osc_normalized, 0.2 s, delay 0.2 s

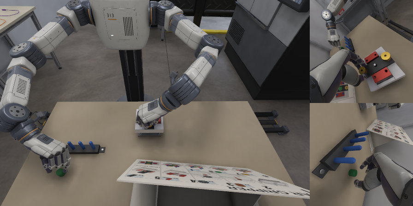R 777 -177 41, 57 0 -82, 0 100 0, 24, tips 15 20 125, 15 73 126, 6 44 74, -10 40 66, -21 39 60. L 623 143 95, -1 -1 -100, 1 100 -1, 17, tips 15 -30 124, 24 -62 126, 5 -62 124, -10 -42 56, -22 -42 51. Camera 980 152 607, -67 2 -74, 2 100 1

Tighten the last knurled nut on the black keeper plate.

[0.000, 0.000, 0.000, 0.000, 0.000, 0.000, 0.50, 0.000, 0.000, 0.000, 0.000, 0.000, 0.000, 0.000, 0.000, 0.000, 0.000, 0.000, 0.000, 0.000, 0.000, 0.000, 0.003, 0.001, 0.001, 0.013, -0.004, 0.572, 0.41, 0.002, 0.022, 0.003, 0.000, -0.040, 0.001, 0.000, -0.030, 0.003, 0.003, 0.004, 0.008, -0.002, 0.006, 0.007]
